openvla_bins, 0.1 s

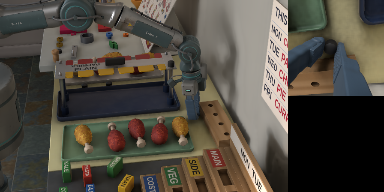R 181 60 1626, 13 87 48, 30 -50 81, 22. Camera 912, -2 -86 -52

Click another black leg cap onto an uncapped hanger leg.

127 117 123 127 129 129 0
